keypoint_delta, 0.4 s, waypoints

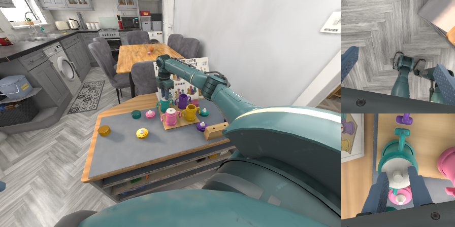R -34 389 604, 0 100 0, 61 0 -79, 29. L -460 313 49, 0 100 -1, 71 1 70, 110. Base. Head -38 41. Camera 512, 0 66 75, 100 0 0

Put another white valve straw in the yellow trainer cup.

R503479498503499496497499503 L500500500 B500500500 E501500
